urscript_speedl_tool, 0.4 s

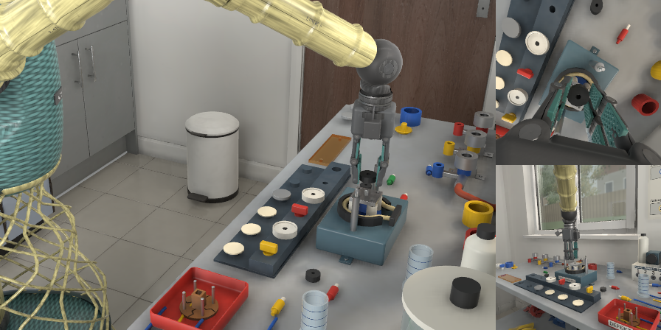R 251 608 1197, 1 100 0, 97 -1 -23, 33. Camera 747, 0 45 90, 100 -1 0

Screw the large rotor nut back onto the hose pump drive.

speedl(in_tool([-0.036, 0.001, 0.009, 0.00, 0.00, 0.00]), a=5)
rq_move(199)
